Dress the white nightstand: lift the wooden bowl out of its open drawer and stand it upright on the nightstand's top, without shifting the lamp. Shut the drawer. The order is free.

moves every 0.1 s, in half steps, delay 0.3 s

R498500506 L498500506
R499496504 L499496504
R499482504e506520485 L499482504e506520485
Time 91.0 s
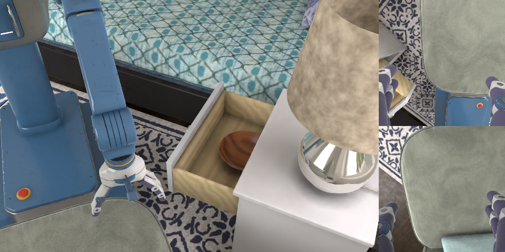C546 R356697339500600500594500533126t500425646i512574647m488574647e332597408 L462697376500600500406500467126t500575645i512426647m488426647e438597445

R499464504e506500485 L499464504e506500485
R499450504e505488487 L499450504e505488487
R498446506e505486487 L498446506e505486487
R498450506e505488487 L498450506e505488487
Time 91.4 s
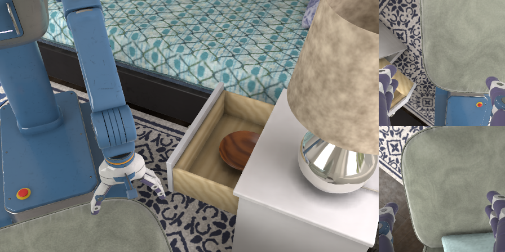C546 R356694339500600500594500533126t500425646i512574647m488574647e331596408 L462694376500600500406500467126t500575645i512426647m488426647e438596446

R499454504e506490485 L499454504e506490485
R499464504e507498483 L499464504e507498483
R498482506e507514483 L498482506e507514483
hold
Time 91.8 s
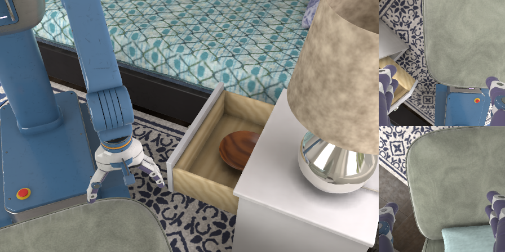C546 R356683339500600500594500533126t500425646i512574647m488574647e331585408 L462683376500600500406500467126t500575645i512426647m488426647e438585446

L499502504
hold
R500498504
Lt500498500i500503500m500503500
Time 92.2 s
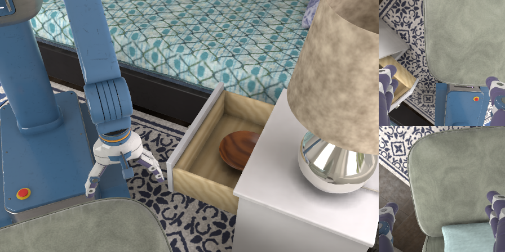C546 R356680339500600500594500533126t500425646i512574647m488574647e332579408 L462680376500600500406500467126t500575645i512426647m488426647e438579445

L504516512497502501500t500488500i500512500m500512500
L511538521493506502500t500488500i500512500m500512500
L521564534488508502500t500489500i500511500m500511500
R498500506 L527582547484510502500t500493500i500511500m500511500
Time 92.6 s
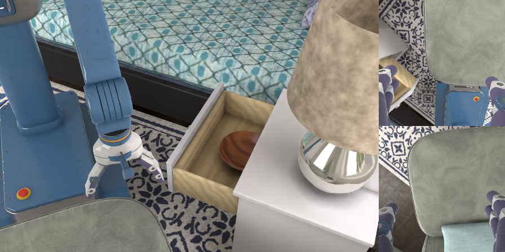C546 R356679339500600500594500533126t500425646i512574647m488574647e332580408 L462679376500600500406500467126t500574646i512428647m488428647e438579445

L526594560481510503500t500494500i500511500m500511500
L522592564480508501500t500495500i500511500m500511500
L519590572479504498500t500494500i500511500m500511500
L517584578479500498500t500493500i500511500m500511500
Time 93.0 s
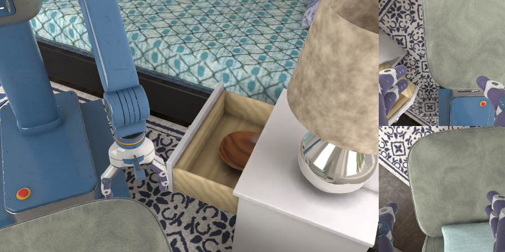C546 R356679339500600500594500533126t500425646i512574647m488574647e332580408 L467694383497600491404495473099t500560646i512443647m488443647e443581447

L518572576482494497500t500492500i500511500m500511500
L518558569488488493500t500491500i500512500m500512500
L514558568495486491500t500491500i500512500m500512500
L518562580499482487500t500491500i500512500m500512500
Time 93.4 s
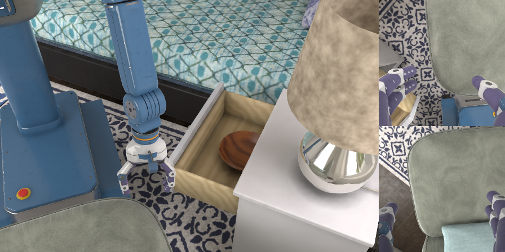C546 R356679339500600500594500533126t500425646i512574647m488574647e332579408 L470710396497598479403492477082t500554646i512455647m488455647e455585451

L532560588500476483500t500491500i500506500m500506500
L540556591505476481500t500489500i500506500m500506500
L543554599513478479500t500488500i500504500m500504500
L545546599518480477500i500501500m500501500
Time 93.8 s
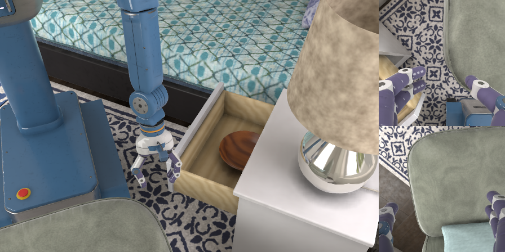C546 R356679339500600500594500533126t500425646i512574647m488574647e332579408 L476721410506596474406497467058t500543646i512468647m488468647e463590456

L546540602522482476500t500494499i500506499m500506499
L547534598527486476500i500501500m500501500
L553530596529490475500t500493498i500506499m500506499
L556526593531494476500t500498500i500499500m500499500
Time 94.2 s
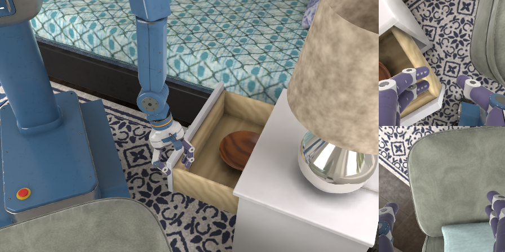C546 R356679339500600500594500533126t500425646i512574647m488574647e332579408 L488732431525596485414515451039t500530646i512474647m488474647e470597460

L554520588532500478500
L554524581532504478500
L552532576531504480500
L546550563527504485500
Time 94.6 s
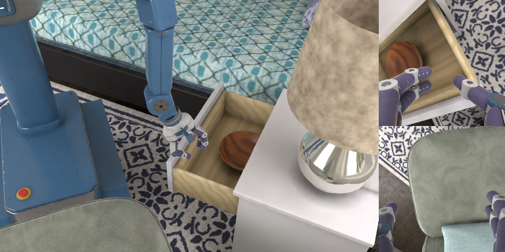C546 R356679339500600500594500533126t500425646i512574647m488574647e332579408 L500737450541591506421538451031t500525645i512477646m488477646e474604462

L537568547520504488500
L527582530511504494500
L517586517
L511574511
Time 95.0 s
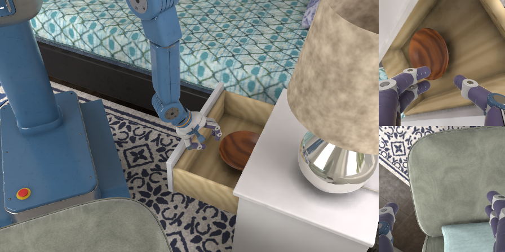C546 R356679339500600500594500533126t500425646i512574647m488574647e332579408 L511745465551583522426556463034t500526645i512475647m488475647e474615462

L506556507
L500530504
L499510504
hold
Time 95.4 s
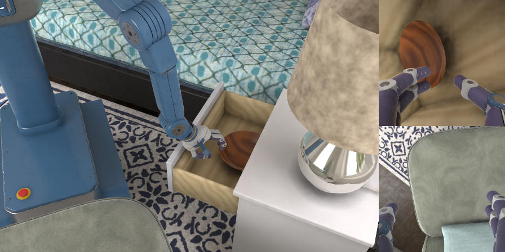C546 R356679339500600500594500533126t500425646i512574647m488574647e332579408 L516761468553581525427559466034t500526645i512475647m488475647e469634461

hold
hold
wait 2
L497498507501500498500
hold
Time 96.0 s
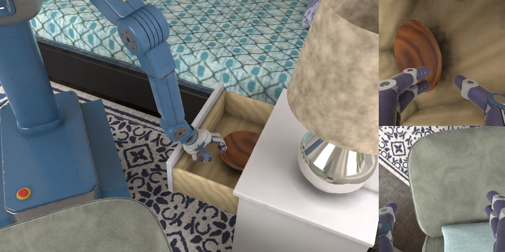C546 R356679339500600500594500533126t500425646i512574647m488574647e332579408 L516764468553581524426558466034t500526645i512475647m488475647e468639461

hold
L499500504500500500500
hold
L502504507
L513518511
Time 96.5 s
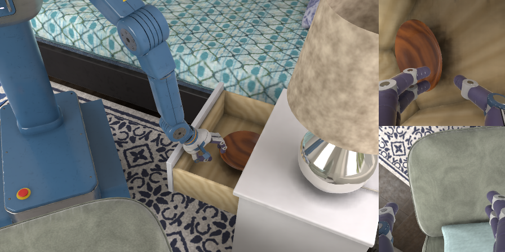C546 R356679339500600500594500533126t500425646i512574647m488574647e332579408 L516764468554581525427559466034t500526645i512475647m488475647e467639461

L522534515
L528542515
L528542515t500495500i500505500m500505500
L523536513
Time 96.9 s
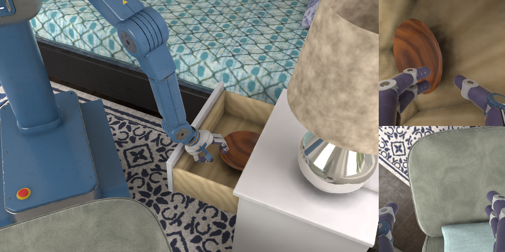C546 R356679339500600500594500533126t500425646i512574647m488574647e332579408 L518767469553581525427559466034t500526645i512475647m488475647e467641462

L515526510t500495500i500505500m500505500
L506512507i500502500m500502500
Lt500491497i500507498m500507498
L496496505t500497499i500502499m500502499
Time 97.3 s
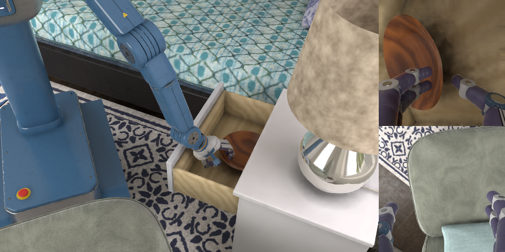C546 R356679339500600500594500533126t500425646i512574647m488574647e332579408 L524775471553581525427559466027t500523645i512478647m488478647e465653468

Lt500492497i500506498m500506498
Lt500499502i500502501m500502501
hold
Lt500500502i500502501m500502501
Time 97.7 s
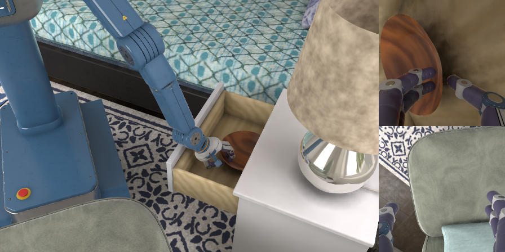C546 R356679339500600500594500533126t500425646i512574647m488574647e332579408 L525777471553581525427559466015t500516644i512483645m488483645e464656470

Lt500496501i500504501m500504501
Lt500495500i500504500m500504500
Lt500495500i500499500m500505500
Lt500494500m500506500
Lt500495500m500501500
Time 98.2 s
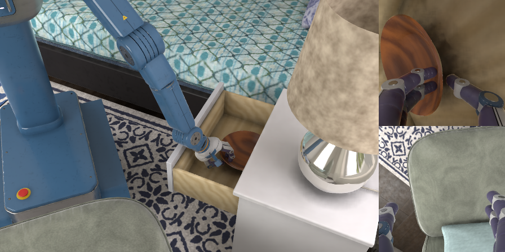C546 R356679339500600500594500533126t500425646i512574647m488574647e332579408 L525777471553581525427559466011t500514646i512486647m488486646e464656470

Lt500493496i500507497m500506497
Lt500485491i500515495m500514493
Lt500478486i500521491m500522489
Li500519492
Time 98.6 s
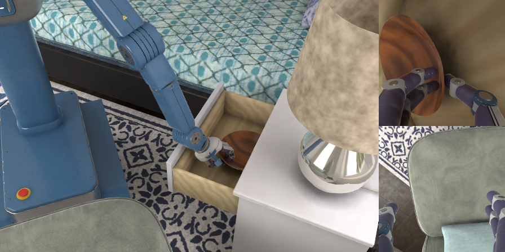C546 R356679339500600500594500533126t500425646i512574647m488574647e332579408 L525777471553581525427559466004t500509646i512485647m488489648e464656470

Lt500483490i500515494m500517492
Lt500485492i500512496m500514494
hold
Lt500485492
L496490505
L495470507
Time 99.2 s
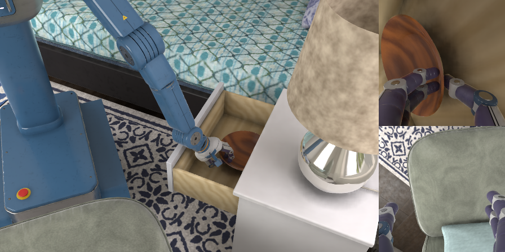C546 R356679339500600500594500533126t500425646i512574647m488574647e332579408 L525777471553581525427559466001t500507645i512488646m488490646e464656470

L494452509501502498500
L493442508
L487440510
L482436512501500498500t500484492i500516493m500517492
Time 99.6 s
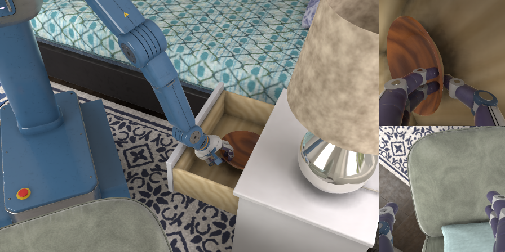C546 R356679339500600500594500533126t500425646i512574647m488574647e332579408 L525773471553581525427559466001t500507645i512488646m488490646e465653469

L476434516501502496500t500483491i500519491m500520490
L469428520502502494500t500481489i500521489m500522488
L463424524502502494500
L460424525t500482490
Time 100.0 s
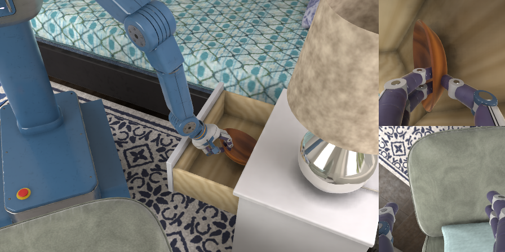C546 R356679339500600500594500533126t500425646i512574647m488574647e332579408 L523763472554581524426559467001t500506644i512487647m488489647e471639465

L462424526504502495500m500522489
L470420527505502493500
L484414530505502493500
L499406534503502493500
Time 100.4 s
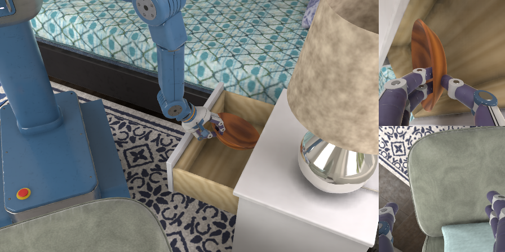C546 R356679339500600500594500533126t500425646i512574647m488574647e332580408 L515745476557579523427561469000t500505643i512487647m488489647e478622467

L518410535503502493500
L545422528506502491500
L571442522506502491500
L593472511505502493500
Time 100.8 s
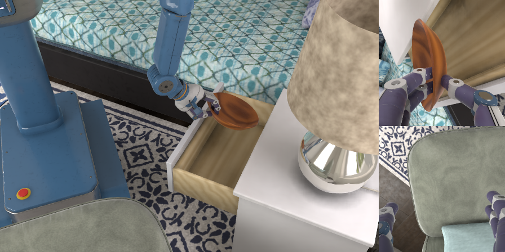C546 R356679339500600500594500533126t500425646i512574647m488574647e332580408 L512726481560576523429564471000t500506643i512487647m488489647e486606481

L603492502
L608498493501502496500t500483491i500522489m500522488
L607498490501502496500
L606498492501502496500
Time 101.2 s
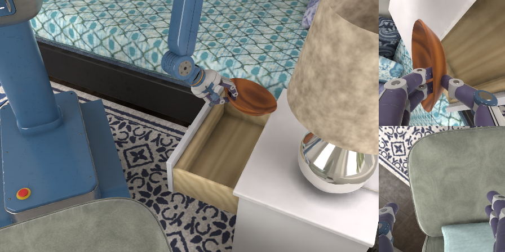C546 R356679339500600500594500533126t500425646i512574647m488574647e332580408 L528717484563574524431568474000t500506643i512487647m488489647e493602507

L604498493501502496500
L604498493500502496500
L595504494500502496500
L579516495
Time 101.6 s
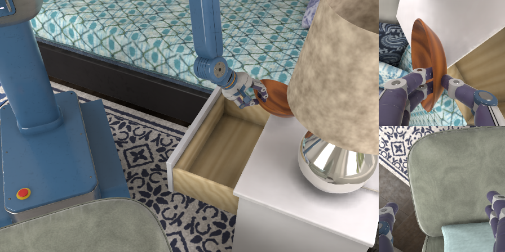C546 R356679339500600500594500533126t500425646i512574647m488574647e332579408 L551717482565572524432569475000t500506643i512487647m488489647e492604502

L556526494501502498500
L527534496
L504532500
L495518502
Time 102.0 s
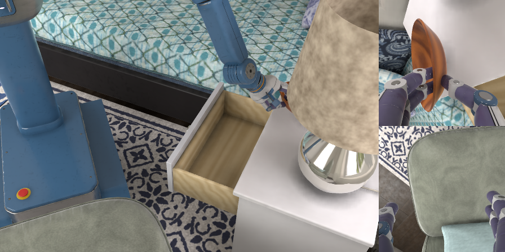C546 R356679339500600500594500533126t500425646i512574647m488574647e332579408 L570720480566571524433570476000t500506643i512487647m488489647e491611492

Lt500484492i500522488
L493498506
hold
hold
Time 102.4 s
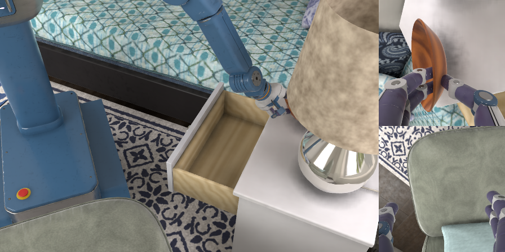C546 R356679339500600500594500533126t500425646i512574647m488574647e332579408 L573725479566571524433570476000t500506643i512487647m488489647e488620486

L495508507
L495518507
L494524504
L493524502
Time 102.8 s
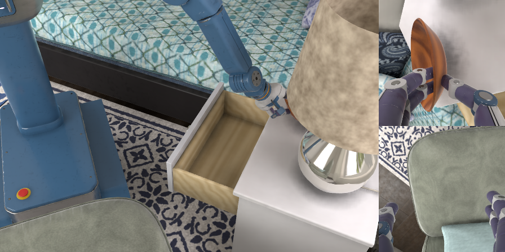C546 R356679339500600500594500533126t500425646i512574647m488574647e332579408 L573725479566571524433570476000t500506644i512488647m488489647e488620486

L492524503
L492522503
L493522506
L493520506t500487494i500516493m500517492
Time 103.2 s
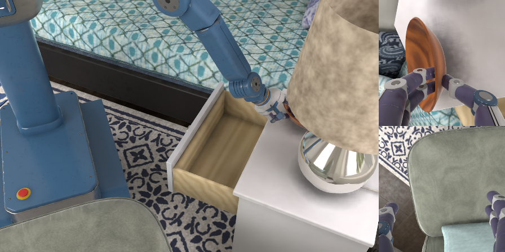C546 R356679339500600500594500533126t500425646i512574647m488574647e332579408 L573730479566571524433570476000t500506644i512488646m488490647e487626484

L491512505t500495498i500505498m500506498
Lt500501499i500498500m500498500
L493498506t500502499i500496500m500496500
Lt500504500i500495500m500495500
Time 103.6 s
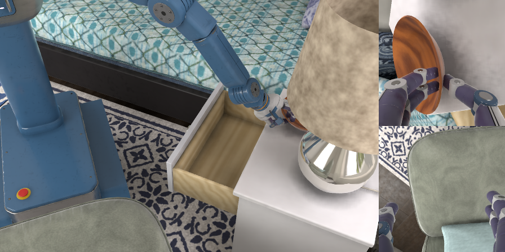C546 R356679339500600500594500533126t500425646i512574647m488574647e332579408 L573736479566571524433570476001t500507645i512489646m488490646e484632482

Lt500518501i500485500m500485500
hold
Lt500512501i500492501m500491500
Li500499500
